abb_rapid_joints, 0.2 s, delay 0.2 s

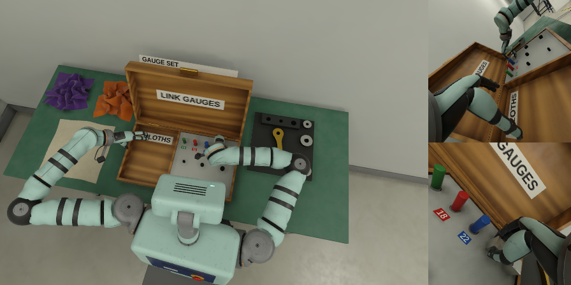R joints 106 42 -74 121 99 -114 133, 470 -2 61, -1 -3 -100, 100 8 -1, 20, tips 13 23 104, 18 55 105, 4 56 105. L joints 95 133 -83 131 164 -52 -44, 381 330 127, 15 -21 -97, -57 78 -26, 81, tips 13 10 103, 18 -89 104, 3 -90 105. Torso joints 148. Base. Camera 96 -82 1107, 35 9 -93, 25 -97 0
T_ROB_R: MoveAbsJ [106.0,42.1,-73.5,120.8,98.9,-114.2,133.5], vmax, fine, tool0;
T_ROB_R: g_MoveTo 19.6;
T_ROB_R: Set_thumb [13.2,23.2,104.0];
T_ROB_R: Set_index [18.1,55.2,105.0];
T_ROB_R: Set_middle [3.9,55.6,105.2];
T_ROB_L: MoveAbsJ [95.0,133.3,-82.8,130.5,164.1,-51.5,-44.0], vmax, fine, tool0;
T_ROB_L: g_MoveTo 80.6;
T_ROB_L: Set_thumb [12.7,10.4,103.3];
T_ROB_L: Set_index [17.8,-89.1,104.3];
T_ROB_L: Set_middle [3.4,-89.5,105.2];
Set_torso [148.1];
Set_base [0.0,0.0,0.0];

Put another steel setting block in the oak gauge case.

T_ROB_R: MoveAbsJ [106.0,42.0,-73.5,120.6,98.9,-114.2,133.4], vmax, fine, tool0;
T_ROB_R: g_MoveTo 25.7;
T_ROB_R: Set_thumb [13.2,19.5,104.3];
T_ROB_R: Set_index [18.0,58.4,105.1];
T_ROB_R: Set_middle [3.8,59.1,105.3];
T_ROB_L: Set_index [17.8,-89.0,104.3];
